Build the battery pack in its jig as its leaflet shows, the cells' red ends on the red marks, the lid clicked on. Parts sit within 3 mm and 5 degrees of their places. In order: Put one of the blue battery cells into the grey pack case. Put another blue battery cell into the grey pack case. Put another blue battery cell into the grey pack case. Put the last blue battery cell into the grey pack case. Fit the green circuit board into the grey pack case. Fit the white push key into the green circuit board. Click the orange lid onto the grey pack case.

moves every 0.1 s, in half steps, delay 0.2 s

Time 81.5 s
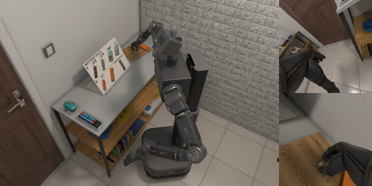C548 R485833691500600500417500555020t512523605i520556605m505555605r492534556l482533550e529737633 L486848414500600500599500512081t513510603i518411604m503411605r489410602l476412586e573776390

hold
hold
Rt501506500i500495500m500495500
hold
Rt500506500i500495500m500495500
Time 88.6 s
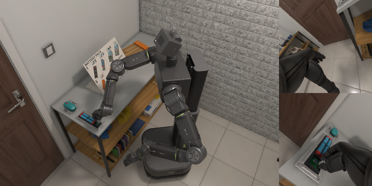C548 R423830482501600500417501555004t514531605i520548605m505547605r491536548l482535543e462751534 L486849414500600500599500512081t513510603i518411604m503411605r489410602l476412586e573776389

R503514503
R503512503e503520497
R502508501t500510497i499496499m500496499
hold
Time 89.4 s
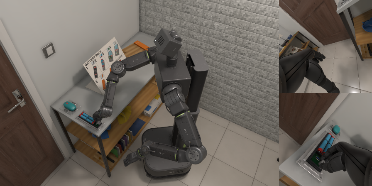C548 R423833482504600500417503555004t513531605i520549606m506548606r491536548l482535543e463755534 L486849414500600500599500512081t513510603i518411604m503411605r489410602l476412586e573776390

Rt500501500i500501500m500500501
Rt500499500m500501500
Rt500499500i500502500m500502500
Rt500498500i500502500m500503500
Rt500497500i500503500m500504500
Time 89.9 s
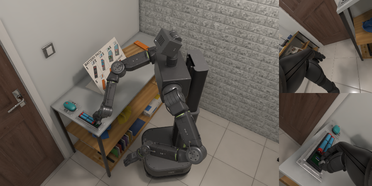C548 R423833482504600500417503555007t514530606i521550606m506548606r491536548l482535543e463755534 L486849414500600500599500512081t513510603i518411604m503411605r489410602l476412586e573776390

R501498504499500498500t500492500i500507500m500509500r500500501l500500501
R501494502t499488499i500512500m500516499r500500503l500500503
R501476502500500500500t499485499i499516500m499521498r500499503l500498504e496480499
R505456503501496502500t499483499i499517499m500518499r500497504l500499502e491458505
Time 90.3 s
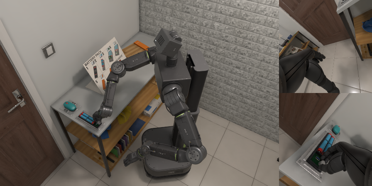C548 R423834482504600500417503555014t513526605i521553606m506552606r491536548l482535544e463755534 L486849414500600500599500512081t513510603i518411604m503411605r489410602l476412586e573776390

R513450511501472502500t500483499i500516499m500514500r500498503l501498503e482444532
R526456520501446502500i500509500m500507501r500499503e478434556
R530466525500426500500t500494500i500504500l501499502e478438572
R532472527500418500500l500500501e483440575
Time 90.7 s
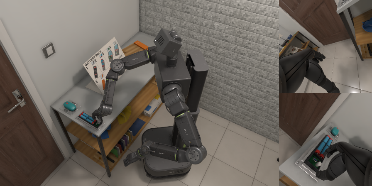C548 R424828482504600501414503552054t512507605i520573605m505575605r492533552l482533547e461749535 L486849414500600500599500512081t513510603i518411604m503411605r489410602l476412586e573776390

R529476523499416498500r500501501l500500501e487464584
R529478523499414498500e492490602
R528478521499414498500e497506606
R527476524500414500500r500500501
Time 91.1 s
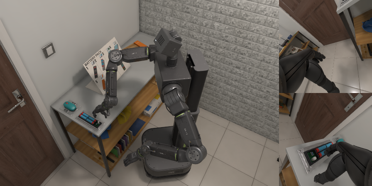C548 R428823486502600502400502509064t512501604i520577605m505578605r492533554l482532549e458739548 L486849414500600500599500512081t513510603i518411604m503411605r489410602l476412586e573776390

R529478523500414500500
R531480525500416500500
R529488523500426500500e509468556
R524498520500442500500e507472535
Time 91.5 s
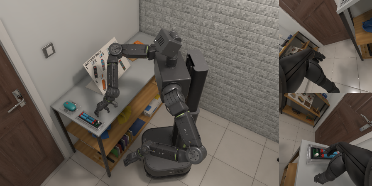C548 R433819490501600504409503460064t512501604i520577605m505578605r492534555l482532550e458739564 L486849414500600500599500512081t513510603i518411604m503411605r489410602l476412586e573776389

R516502514498464501500e505482517
Re502494508
R503498503499494498500
hold
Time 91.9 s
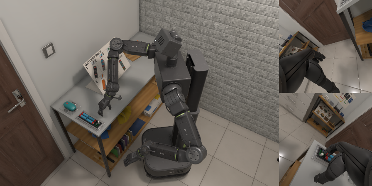C548 R437818493500600504429503429064t512501604i520577605m505578605r492534556l482532550e459734572 L486849414500600500599500512081t513510603i518411604m503411605r489410602l476412586e573776389

hold
hold
B499498498
B495491493
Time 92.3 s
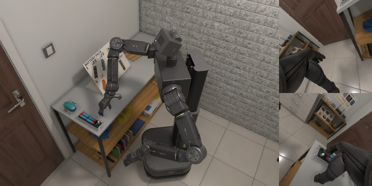C548 R437818493500600504431503427064t512501604i520577605m505578605r492534556l482532550e459733572 L486849414500600500599500512081t513510603i518411604m503411605r489410602l476412586e573776389

B488481486
B481471478
B476462471
B471455465
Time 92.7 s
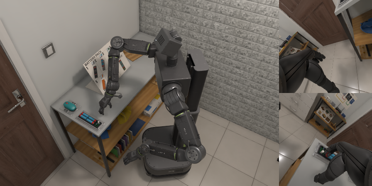C548 R438819498501600504430504429064t512501604i520577605m505578605r492534556l482532550e462733578 L485849418500600501600500510081t513510603i518411604m503411605r489410602l476412586e573776393

B467449460
B464445457
B463443455
B462443455
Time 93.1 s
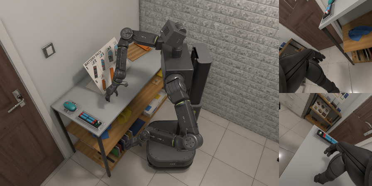C548 R448818530501600504423503436064t512501604i520577605m505578605r492534556l482532550e479733606 L487849446500600500600500500081t513510603i518411604m503411605r489410602l476412586e571776411

B463444456
B465448459
R502500499 B469453463
B474460468
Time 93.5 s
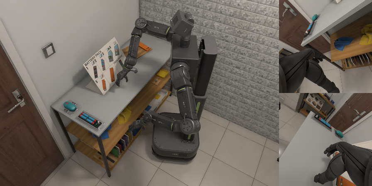C548 R466818568501600503416503446064t512501604i520577605m505578605r492534556l482532550e506733640 L493849480500600500599500487081t513510603i518411604m503411605r489410602l476412586e572776435

B480468475
B486477482
B493487490
hold
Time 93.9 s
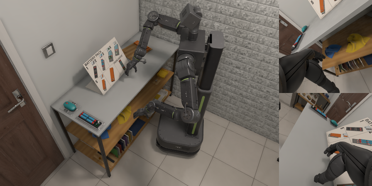C548 R482818596501600503411503454064t512501604i520577605m505578605r492534556l482532550e528733662 L501848505500600500598500478081t513510603i518411604m503411605r489410602l476412586e575776452

hold
hold
hold
hold
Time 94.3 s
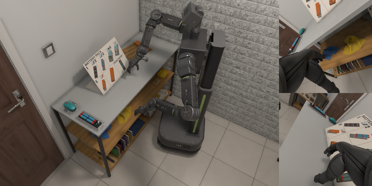C548 R484819600502600503410503456064t512501604i520577605m505578605r492534556l482532550e532733666 L502849509500600500597500476081t513510603i518411604m503411605r489410602l476412586e575776456

hold
hold
hold
R506500521
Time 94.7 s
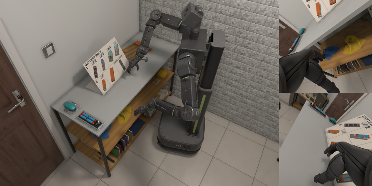C548 R484818600502600503410503456064t512501604i520577605m505578605r492534556l482532550e532733666 L502849509500600500597500476081t513510603i518411604m503411605r489410602l476412586e575776455

R510500547
R514502585
R518504615e565508582
R521504641e588518599
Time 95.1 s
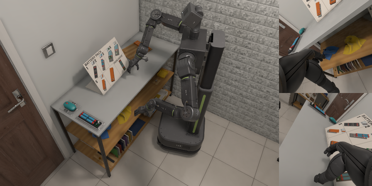C548 R485819602502600503410503456064t512501604i520577605m505578605r492534556l482532550e534733668 L502849509500600500597500476081t513510603i518411604m503411605r489410602l476412586e575776455

R524506653e606530602
R526506659e614528594
R528508660500498500500e614526579
R526506661500494500500e608518564
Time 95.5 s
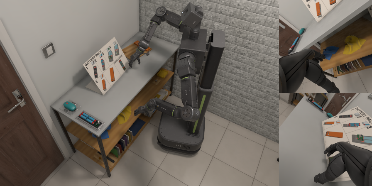C548 R488819624502600503410503456064t512501604i520577605m505578605r492534556l482532550e547735684 L502849509500600500597500476081t513510603i518411604m503411605r489410602l476412586e575776455

R526506661500488500500e600516550
R524506661500484500500e591518538
R524506661501480502500e580522528
R526506661498478501500e567528519
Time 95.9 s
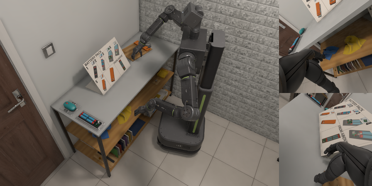C548 R493821651502600502412503453064t512501604i520577605m505578605r492534556l482532550e567739696 L502849509500600500597500476081t513510603i518411604m503411605r489410602l476412586e575776455

R526506659498476501500e549528512
R526504659496476501500e528528505
R525504655499478502500
R524506645499480502500
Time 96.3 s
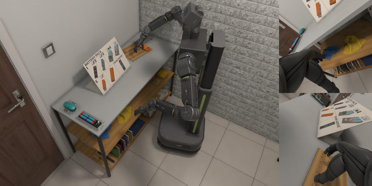C548 R497822679502600502418502443064t512501604i520577605m505578605r492534556l482532550e579744700 L502848509500600500597500476081t513510603i518411604m503411605r489410602l476412586e575776456

R522512631499484502500
R518518607498488501500
R514524583500492500500
R507528550502494499500
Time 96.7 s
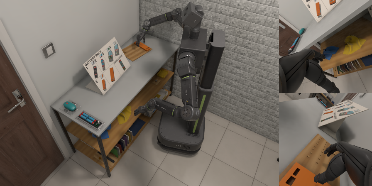C548 R501823704500600500425500434064t512501604i520577605m505578605r492534556l482532550e580749699 L502849509500600500597500476081t513510603i518411604m503411605r489410602l476412586e575776456

R504528524
R502520508
hold
hold
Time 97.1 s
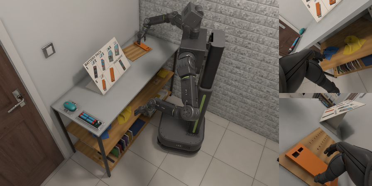C548 R503828715500600499428499431064t512501604i520577605m505578605r492534556l482532550e573754697 L502849509500600500597500476081t513510603i518411604m503411605r489410602l476412586e575776456

R501500498
hold
hold
hold
R501498498
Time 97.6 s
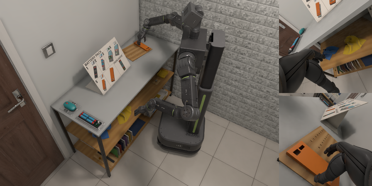C548 R503829716500600500428500431064t512501604i520577605m505578605r492534556l482532550e573755696 L502849509500600500597500476081t513510603i518411604m503411605r489410602l476412586e575776456

R501496496
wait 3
R500516500
R500534500
R500542500
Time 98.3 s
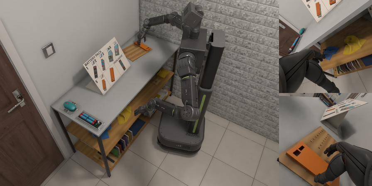C548 R503829715500600500428500431064t512501604i520577605m505578605r492534556l482532550e573755696 L502849509500600500597500476081t513510603i518411604m503411605r489410602l476412586e575776456

R502536499
R504522499
hold
hold
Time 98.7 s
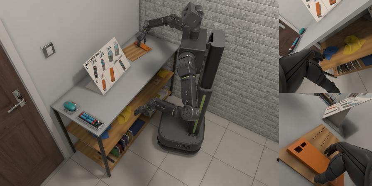C548 R503835715500600500428500431064t512501604i520577605m505578605r492534556l482532550e570759694 L502849509500600500597500476081t513510603i518411604m503411605r489410602l476412586e575776456

hold
Rt500503500i500497500m500497500
R500498500501500502500t500505500i500495500m500495500e502508501
Ri500495500m500495500e504510501
Rt500505500i500495500m500495500
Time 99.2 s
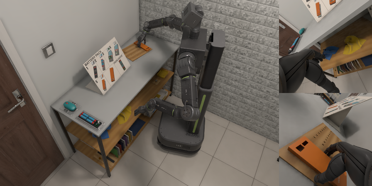C548 R503836715500600500428500431063t512502605i520577605m505577605r492534556l482532550e570760694 L502849509500600500597500476081t513510603i518411604m503411605r489410602l476412586e575776456

Rt500505500i500495500m500495500
Ri500495500m500495500
R501498498498500501500t500499500i501500500m500498500
Rt500506500i500498500m500498499r500500499
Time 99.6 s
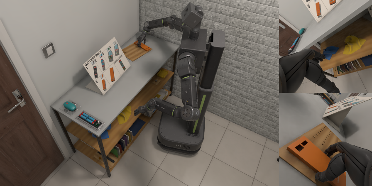C548 R503836716500600500428500431051t512507604i520571605m505571605r492534556l482532550e571761694 L502848509500600500597500476081t513510603i518411604m503411605r489410602l476412586e575776455

Rt501513499i499496500m500496499r500500498l500501498
Rt501517499i499493500m500494499r500500497l501500498
Ri499492500m500493499l501500498
Rt501516498i500490499m500491498r500500498l501501498
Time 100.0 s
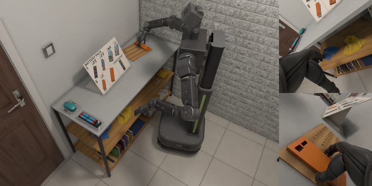C548 R502836715499600499428499431050t512508605i520570605m505570605r492534555l482533549e570761694 L502849509500600500597500476081t513510603i518411604m503411605r489410602l476412586e575776455

Rt501515498r500500498l501500498
R502494499r500500498l500500498
R501476498i499492499m500492499r500500498l500500498
R504452491502498499500
R509430456t501517498m500493499r500500498l500501498
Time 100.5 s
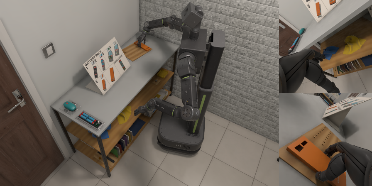C548 R502836715499600499428499431048t513508605i520569605m505569605r492534551l483533546e570761694 L502849509500600500597500476081t513510603i518411604m503411605r489410602l476412586e575776455

R517422417502496499500
R520434373500496500500
R517452346498494501500r500501499l500501499
R509468330498494501500
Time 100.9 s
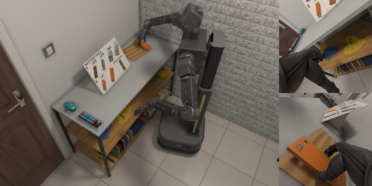C548 R503827710500600501429500430048t513508604i520569605m505569605r492534549l482534544e579754698 L502849509500600500597500476081t513510603i518411604m503411605r489410602l476412586e575776455

R499476326498492501500e505486503
R489480325498492501500e479490497
R480480325496492501500r500501499e457494493
R471482328496492501500e434498486
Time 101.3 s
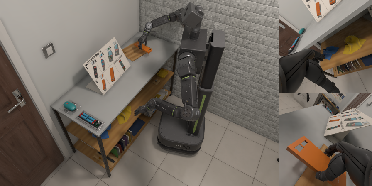C548 R505820683500600501431501428048t513508604i520569605m505569605r492534548l482535543e587749701 L502849509500600500597500476081t513510603i518411604m503411605r489410602l476412586e575776455

R464482327498492501500
R457482331498492501500
R455480332498492501500
R452480335498492501500e384504446
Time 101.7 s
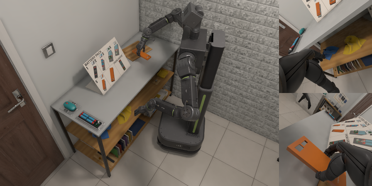C548 R500818654500600500434500425048t513508604i520569605m505569605r492535547l482535543e577748699 L502849509500600500597500476081t513510603i518411604m503411605r489410602l476412586e575776455

R450480335499492502500e378502431
R446482336501492502500e376502417
R446482336499492502500e385504409
R446482336499492502500
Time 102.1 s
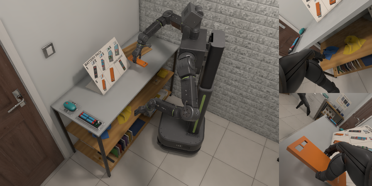C548 R491815626500600500438500421048t513508604i520569605m505569605r492535547l482535543e558748691 L502849509500600500597500476081t513510603i518411604m503411605r489410602l476412586e575776455

R448480338499494502500
R454482344499494502500
R461486355e426504385
R469490376499496502500
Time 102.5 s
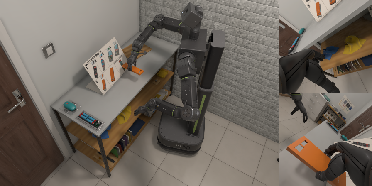C548 R481812598500600500442500419048t513508604i520569605m505569605r492535547l482535543e539749674 L502849509500600500597500476081t513510603i518411604m503411605r489410602l476412586e575776455

R477496398
R485504427500498500500
R492510455
R496508478
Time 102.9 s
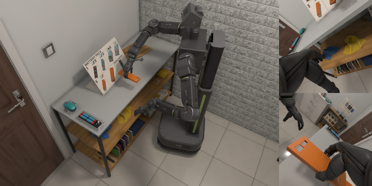C548 R475810576500600500444500417048t513508604i520569605m505569605r492535547l482535543e528750656 L502849509500600500597500476081t513510603i518411604m503411605r489410602l476412586e575776455

R500504492499500502500
hold
hold
hold
